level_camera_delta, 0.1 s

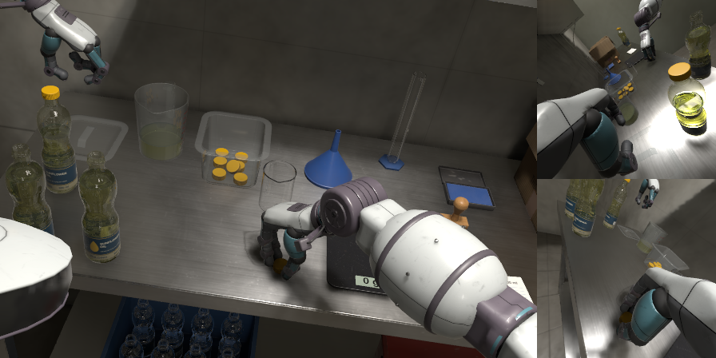R 120 796 758, -1 100 0, -61 0 80, 24, tips 21 31 153, 30 73 156, 6 78 155. L -331 647 1090, 0 100 4, -100 0 8, 19, tips 24 -31 133, 25 -86 135, 9 -55 92. Camera 817, 8 62 78, 99 -13 0

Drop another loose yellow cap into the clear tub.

R501505499500500500483t501513497i499493497m500495498 L500500500500500500501t500500500i500500500m500500500
